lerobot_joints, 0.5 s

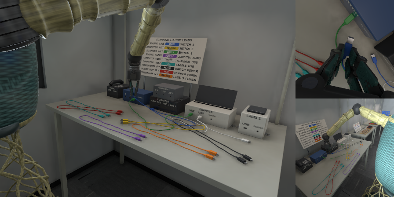R joints 110 10 46 88 -63 -54 24, 783 43 886, 0 0 -100, 60 -80 0, 13. Torso joints 682. Base. Camera -67 -806 1188, 73 63 -27, 66 -75 4
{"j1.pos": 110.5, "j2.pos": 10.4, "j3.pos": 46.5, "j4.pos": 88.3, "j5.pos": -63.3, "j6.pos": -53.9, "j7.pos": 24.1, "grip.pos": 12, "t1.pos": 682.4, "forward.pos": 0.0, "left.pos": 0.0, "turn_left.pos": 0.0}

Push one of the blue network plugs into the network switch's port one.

{"j1.pos": 109.1, "j2.pos": -2.4, "j3.pos": 45.7, "j4.pos": 79.2, "j5.pos": -55.8, "j6.pos": -52.9, "j7.pos": 53.4, "grip.pos": 0, "t1.pos": 682.5, "forward.pos": 0.0, "left.pos": 0.0, "turn_left.pos": 0.0}
